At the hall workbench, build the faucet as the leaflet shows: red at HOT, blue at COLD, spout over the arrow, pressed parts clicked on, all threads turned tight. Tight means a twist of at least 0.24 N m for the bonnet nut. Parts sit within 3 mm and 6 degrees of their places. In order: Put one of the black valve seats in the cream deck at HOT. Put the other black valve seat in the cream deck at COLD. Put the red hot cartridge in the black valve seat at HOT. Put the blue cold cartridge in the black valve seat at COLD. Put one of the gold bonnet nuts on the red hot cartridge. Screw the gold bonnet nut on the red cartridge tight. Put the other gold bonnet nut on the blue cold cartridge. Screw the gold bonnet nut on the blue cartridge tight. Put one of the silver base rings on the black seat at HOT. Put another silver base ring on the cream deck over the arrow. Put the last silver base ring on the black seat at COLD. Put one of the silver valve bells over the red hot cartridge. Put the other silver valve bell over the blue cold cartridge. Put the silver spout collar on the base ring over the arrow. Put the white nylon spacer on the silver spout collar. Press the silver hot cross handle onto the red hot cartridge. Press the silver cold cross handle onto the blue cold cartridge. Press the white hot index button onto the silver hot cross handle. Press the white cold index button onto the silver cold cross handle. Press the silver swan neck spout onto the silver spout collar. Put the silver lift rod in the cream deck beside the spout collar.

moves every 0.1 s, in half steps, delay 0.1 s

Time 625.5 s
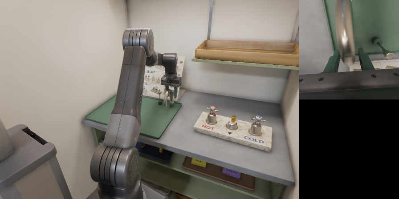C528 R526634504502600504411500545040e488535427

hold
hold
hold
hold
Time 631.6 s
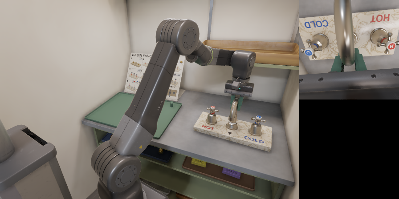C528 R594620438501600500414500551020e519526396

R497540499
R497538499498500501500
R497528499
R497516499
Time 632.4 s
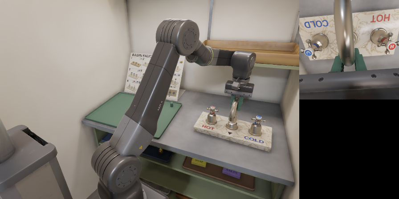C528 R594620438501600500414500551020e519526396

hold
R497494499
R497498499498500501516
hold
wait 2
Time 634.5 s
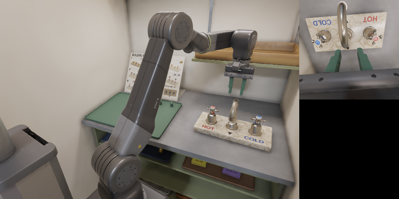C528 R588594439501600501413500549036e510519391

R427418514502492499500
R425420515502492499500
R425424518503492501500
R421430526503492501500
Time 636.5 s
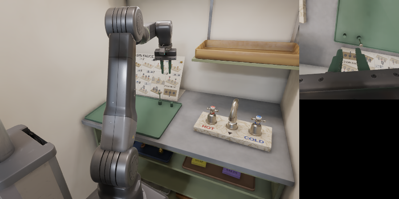C528 R517596497502599511401500516028e480518407

R473586555503494501500
R473584555503494501500
R473580553503494501500
R478566542
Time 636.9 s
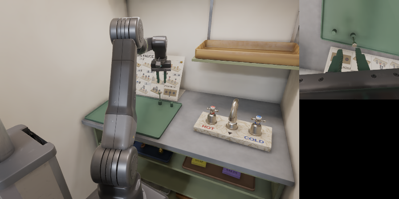C528 R511615510501599513401500512028e479527420

R486546529502498499500
R495522513
hold
R501496497
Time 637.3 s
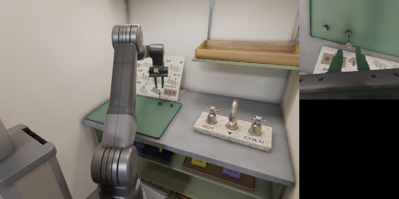C528 R509621514502599513401500511028e478531424

hold
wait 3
R502498496
hold
hold
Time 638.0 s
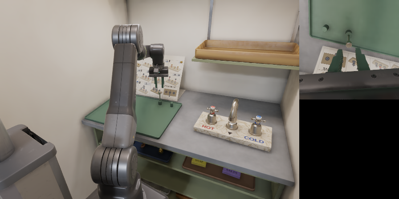C528 R509621514501599513401500511028e479531424

hold
R501510497
R501526497
R501538497
R501540497
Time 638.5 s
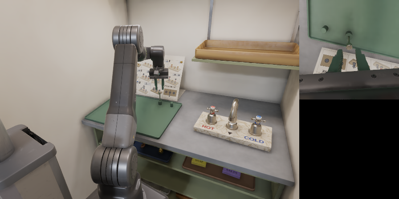C528 R509627514501599513401500511028e479532426

R501534497
R501524497
R501512497
hold
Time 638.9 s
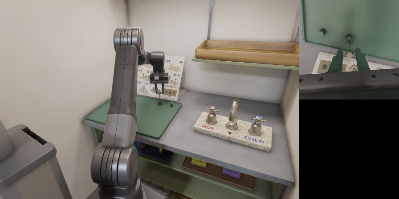C528 R509632514502599513401500511028e479534428

hold
R501498497502500499482
hold
hold
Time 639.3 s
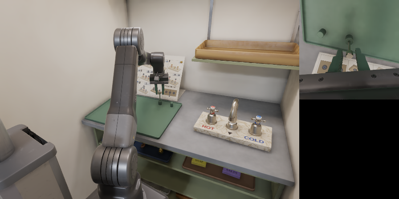C528 R509633514502599514401501511028e479534427

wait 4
R501498497500500500495
hold
hold
R499476498
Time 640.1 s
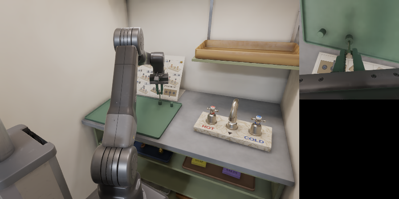C528 R509632514502599514401501511015e479534427

R499452496
R505426487
R513412474
R528416452
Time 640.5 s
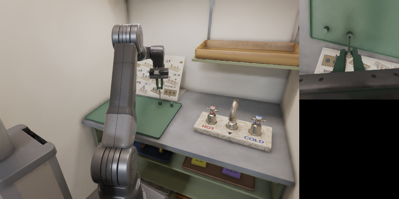C528 R510618512502599514401501511015e479529421

R539428434500502500500
R543436424
R544440423498502501500
R547442424498504501500
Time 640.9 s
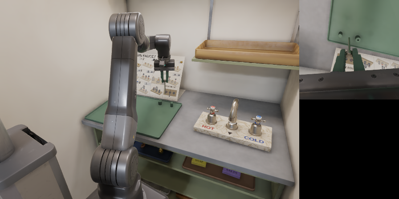C528 R519604497502599514401500512015e481519408

R552446423
R556452423500504500500
R563460425
R568468426499502498500
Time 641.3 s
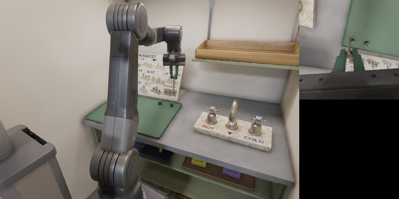C528 R531594480502599514401500515015e483513395

R575476429499504498500
R580486433
R583492438500504500500
R586500441500504500500
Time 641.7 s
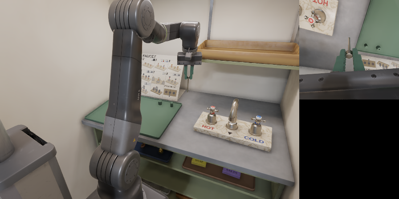C528 R548590466502599514402500517015e488511389

R589510446499504498500
R591520452499504498500
R591526459500504500500
R589534468500504500500
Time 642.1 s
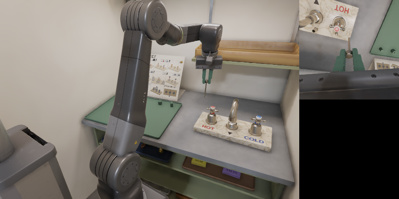C528 R568595455502599513402500520015e498514389

R589542475499504498500
R588550483
R586554487500504500500
R582556489
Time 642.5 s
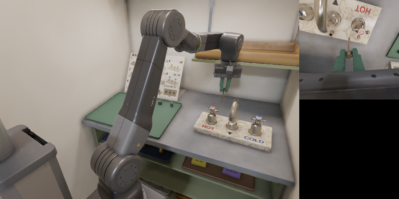C528 R588605451502599513403499523015e512522395

R578554490501502497500
R559548494501502497500
R534536496
R513518498
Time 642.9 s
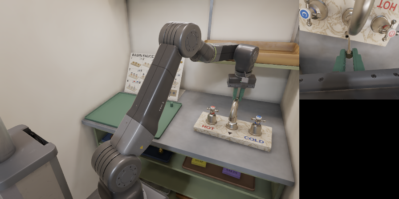C528 R601616450503599513403500524015e522530398

hold
R497498499
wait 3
R496498501
R494498502
